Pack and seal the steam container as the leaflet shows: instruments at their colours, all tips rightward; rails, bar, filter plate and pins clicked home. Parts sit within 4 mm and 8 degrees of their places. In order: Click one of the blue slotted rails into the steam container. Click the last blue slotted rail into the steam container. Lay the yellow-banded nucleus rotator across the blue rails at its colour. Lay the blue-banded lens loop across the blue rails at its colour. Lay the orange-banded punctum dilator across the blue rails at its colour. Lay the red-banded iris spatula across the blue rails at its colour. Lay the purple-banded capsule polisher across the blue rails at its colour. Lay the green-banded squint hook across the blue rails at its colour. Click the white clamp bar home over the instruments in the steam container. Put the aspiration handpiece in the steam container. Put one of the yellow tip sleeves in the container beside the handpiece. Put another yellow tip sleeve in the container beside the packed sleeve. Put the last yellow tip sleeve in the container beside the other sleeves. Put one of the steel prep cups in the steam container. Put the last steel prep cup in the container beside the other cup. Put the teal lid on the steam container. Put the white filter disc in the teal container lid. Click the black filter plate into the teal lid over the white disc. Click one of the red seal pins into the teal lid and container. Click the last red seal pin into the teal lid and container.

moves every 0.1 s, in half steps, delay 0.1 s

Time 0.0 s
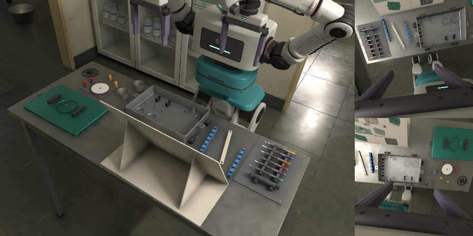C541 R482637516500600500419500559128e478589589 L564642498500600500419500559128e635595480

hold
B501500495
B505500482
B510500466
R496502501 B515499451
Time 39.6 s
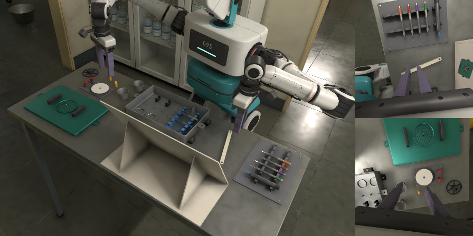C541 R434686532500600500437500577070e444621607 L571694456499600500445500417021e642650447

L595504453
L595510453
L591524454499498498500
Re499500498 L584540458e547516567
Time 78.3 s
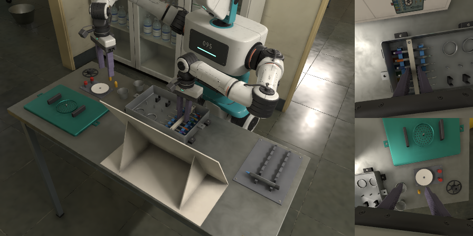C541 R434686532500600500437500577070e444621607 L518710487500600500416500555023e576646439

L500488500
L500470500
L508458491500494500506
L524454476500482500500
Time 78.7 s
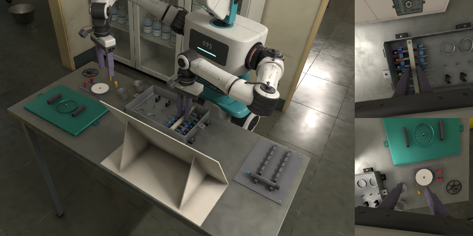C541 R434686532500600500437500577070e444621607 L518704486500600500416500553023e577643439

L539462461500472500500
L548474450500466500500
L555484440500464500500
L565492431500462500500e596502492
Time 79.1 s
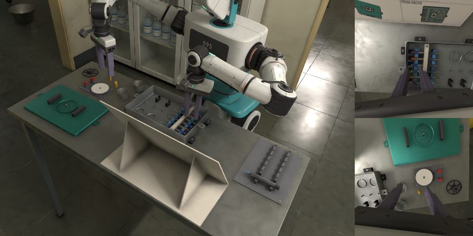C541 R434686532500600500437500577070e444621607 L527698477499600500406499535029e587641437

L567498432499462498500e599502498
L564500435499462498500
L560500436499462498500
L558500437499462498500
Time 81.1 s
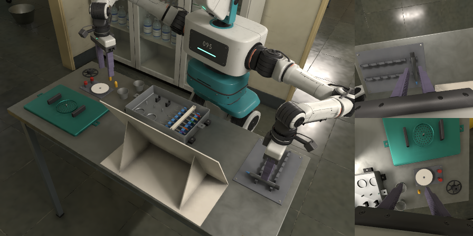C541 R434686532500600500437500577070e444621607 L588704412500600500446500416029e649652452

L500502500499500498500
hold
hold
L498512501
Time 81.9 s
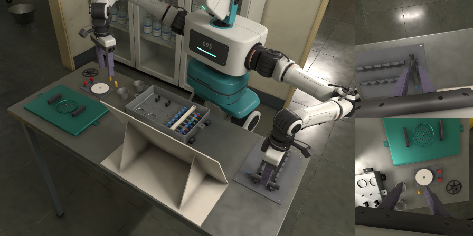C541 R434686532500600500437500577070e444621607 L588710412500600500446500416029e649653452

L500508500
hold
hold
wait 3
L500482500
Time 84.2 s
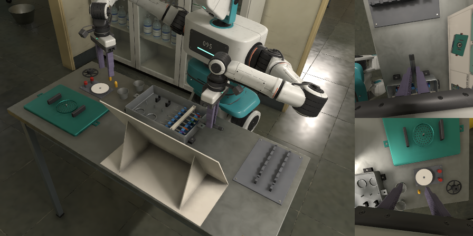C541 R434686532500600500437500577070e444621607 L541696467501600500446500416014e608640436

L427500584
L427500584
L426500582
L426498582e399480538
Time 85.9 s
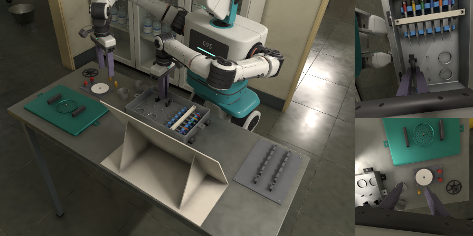C541 R434686532500600500437500577070e444621607 L496707519500600500446501416014e544637461

L499508498
L499518498499502502500
L500522500
L500518500500500500500
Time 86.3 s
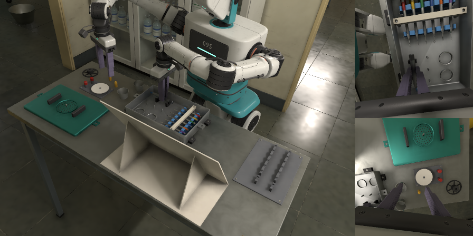C541 R434686532500600500437500577070e444621607 L496710519499600500445500416014e544638461

L500512500
L500504500
hold
hold
L500500500500500500510
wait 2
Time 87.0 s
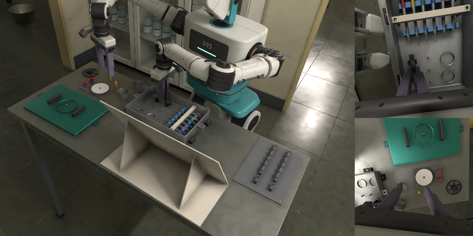C541 R434686532500600500437500577070e444621607 L496712519500600500445500416014e544639461

hold
hold
hold
L502490499
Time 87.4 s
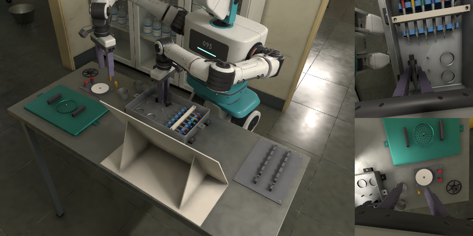C541 R434686532500600500437500577070e444621607 L496712519500600500445500416024e544639461

L501472498
L510448485500500500515
L523428466500498500500
L540428446
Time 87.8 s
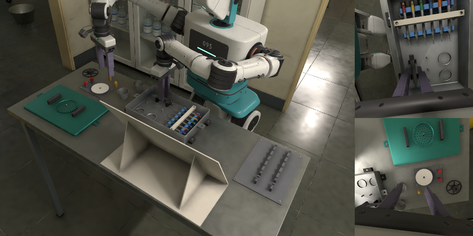C541 R434686532500600500437500577070e444621607 L497706518500600500445500416024e546636460

L552446428500496500500
L559468418
L564484412499496498500
L567494411
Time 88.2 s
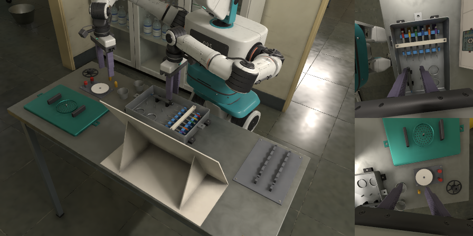C541 R434686532500600500437500577070e444621607 L507693503499600500447499415039e561632449

L567500411499496498500e598510458
L565502410499496498500e600512466
L565500410499496498500e601516474
L567500409499496498500
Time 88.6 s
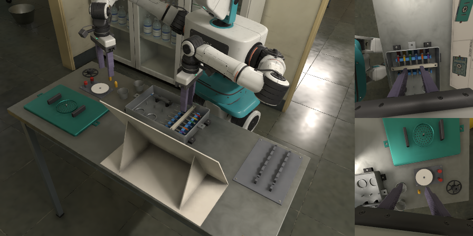C541 R434686532500600500437500577070e444621607 L522692483499600500450499414039e583634439

L567502411499496498500
L566502412499496498500
L563500410499496498500
L565500410499496498500
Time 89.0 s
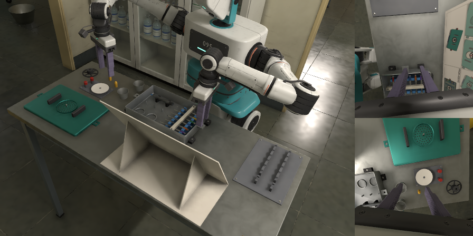C541 R434686532500600500437500577070e444621607 L536693463499600501452500412039e606640436

L565500410499496498500
L565500410498496499500e568510517
L566500412498496499500
L566498412498496499500
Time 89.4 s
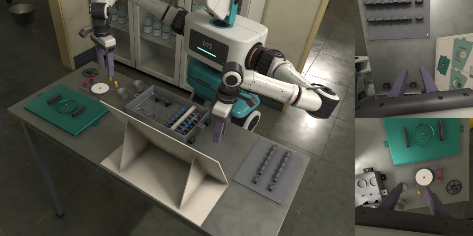C541 R434686532500600500437500577070e444621607 L550693443500600501455500411039e623644439

L565500410499496498500
L565500410499496498500
L563500410498496499500
L563500410498496501500
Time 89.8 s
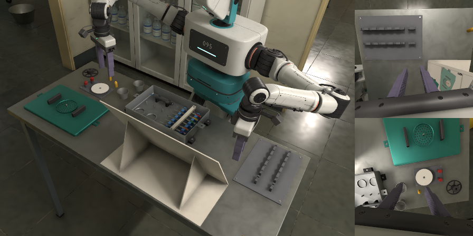C541 R434686532500600500437500577070e444621607 L565693423500600501458501409039e634647443

L565500410498496501500
L565500410498496499500
L563500410498496499500
L563500410498496499500e488490493
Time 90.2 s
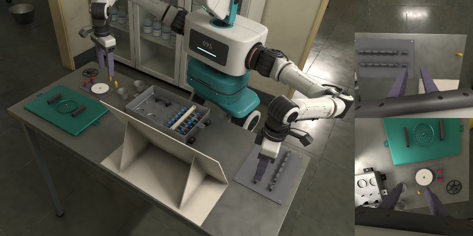C541 R434686532500600500437500577070e444621607 L579693403499600501460500408039e637648444

L563500408498496499500e483488492
L563500408498496499500
L561508409498496499500
L558518414498496499500
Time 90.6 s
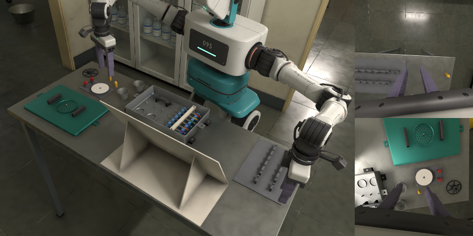C541 R434685532500600500437500577070e444621607 L593693383500600501463501407039e633646442

L551530424
L539538436498498499500
L525540457
L510536478
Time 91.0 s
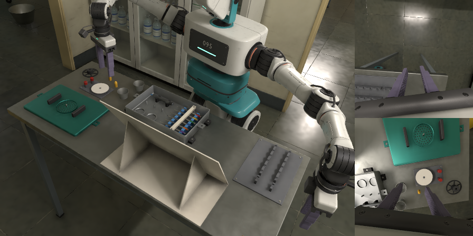C541 R434686532500600500437500577070e444621607 L605699367499600502465501406039e620645438

L501522489
hold
L498500499498498499500
hold
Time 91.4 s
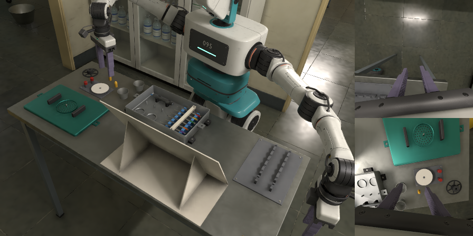C541 R434686532500600500437500577070e444621607 L606704364500600501465501406039e617647437

hold
B500500498
B500500488
B500500471
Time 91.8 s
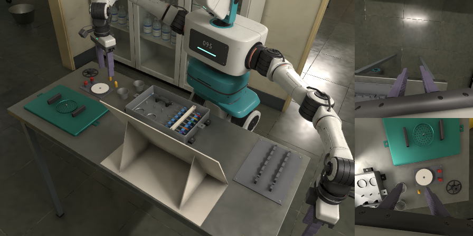C541 R434686533500600500437500577070e444621607 L606704364500600500466500406039e618647437

R499500502 L496498499500502500500 B500500455
B500500445
R499500502 B500500444
L500500500 B500500452
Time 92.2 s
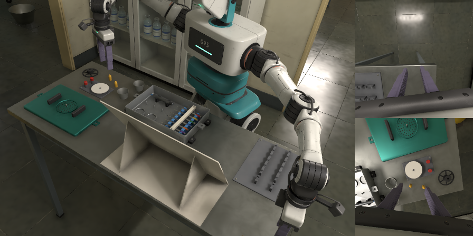C541 R431686549500600500447500585070e450621622 L580704360500600500454500411039e602647431

B500500467
R501500498 L504500499 B500500485
R501500496 L506502498
hold
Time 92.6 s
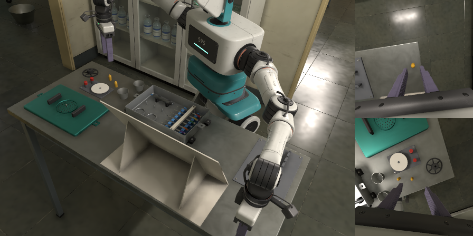C541 R430686564500600500456500590070e457621634 L558704360501600500445500417039e587647428

L500500500
hold
hold
hold
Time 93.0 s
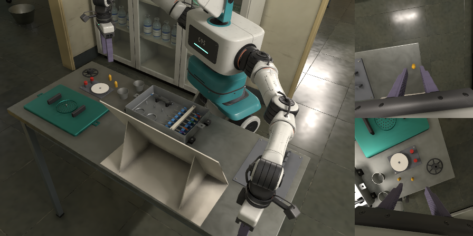C541 R430686563500600500456500590070e457621633 L560704360500600500445500417039e588647428

R499516498500500500468
R501538498
R501566496 L500504500
R500582494500498500500 L500508500
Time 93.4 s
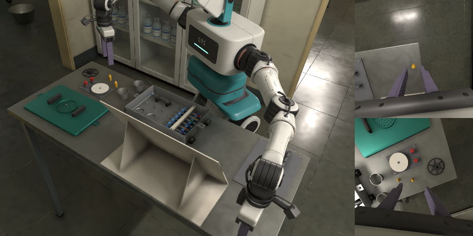C541 R430691563500600500456500590070e456622633 L560704360500600500445500417039e588647428

R500570494
R499546496e495510497 L500502500
R499524498
hold
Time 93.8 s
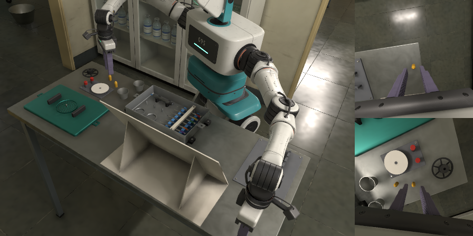C541 R430705562500600501455499589038e454627632 L560705360500600500445500417039e588648428

hold
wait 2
R500516500 L502518499
R500534500 L502536499
R502542499 L502542499
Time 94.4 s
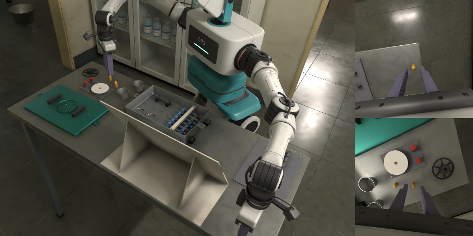C541 R430708562500600500455499589038e453629632 L560708360500600500445500417039e589649428

R502538499500500500462 L500536500500500500462
R500524500 L500522500
L500508500
R500502500 L500502500
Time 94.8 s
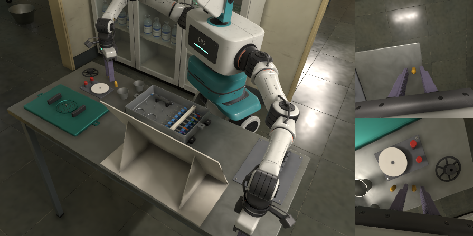C541 R430714561500600500455500589027e452631631 L560714360501600500445500417015e590651428

hold
hold
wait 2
L500482500
L500460500
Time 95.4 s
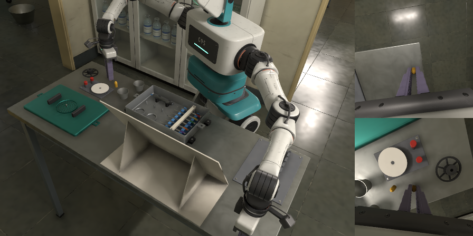C541 R430714561500600500455500589013e452631631 L560714360500600500445500417013e590651428

L500428500
L499406504
L499400519
L501408533
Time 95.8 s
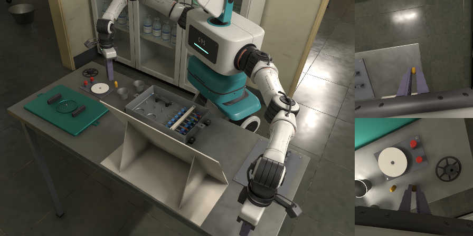C541 R430714561500600500455499589013e452631631 L560700360500600500445500417013e588645429

L503438553
L503470568
L504486578
L503494593
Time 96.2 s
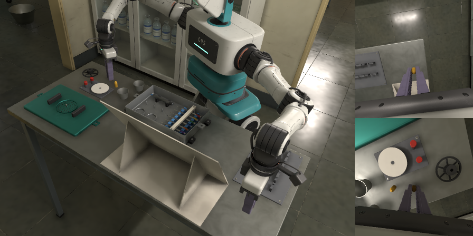C541 R430714561500600500455500589013e452631631 L561685370501600499445499417013e600643430

L502500606
L504504612
L504502603
L501502579
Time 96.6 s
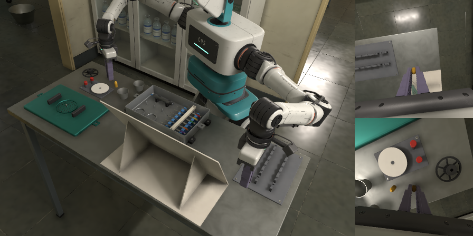C541 R430714561500600500455500589013e452631631 L562684395501600498445499417013e619649435

L499502559
L498502549
L497502547e515502508
L495500547e512502507
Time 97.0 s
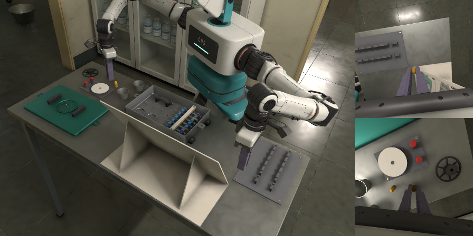C541 R430714561500600500455499589013e452631631 L562685408500600499445500417013e623650437

L494500543e510502505
L494500542e506504505
L493500540e505502503
L493502540e505502503
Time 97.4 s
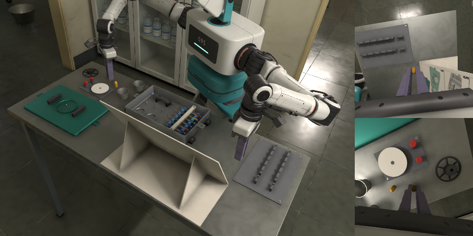C541 R430714561500600500455499589013e452631631 L561685418500600499445500417013e625651438

L490500551e502500501
L481500577e498500499
L472500596e490494495
L465500600e479484492
